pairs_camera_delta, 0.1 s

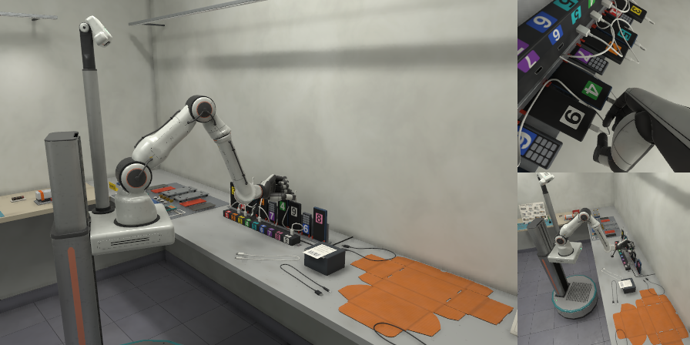R 173 105 1960, 98 12 16, -13 -26 96, 5, tips 24 48 155, 25 87 157, 9 62 104, -14 57 94, -31 56 83. Base. Camera 1538, -1 -97 -24

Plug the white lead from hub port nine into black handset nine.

position x=-7 y=-4 z=-1 rotation rx=-0.2 ry=+0.4 rz=-0.1 grip=+1 thumb thumb_x=+0 thumb_y=+0 thumb_z=+0 index index_x=+0 index_y=+1 index_z=+0 middle middle_x=+0 middle_y=+0 middle_z=+1 ring ring_x=+0 ring_y=+0 ring_z=+0 little little_x=+1 little_y=-1 little_z=+1 | base forward=+0 left=+0 turn_left=+0.0
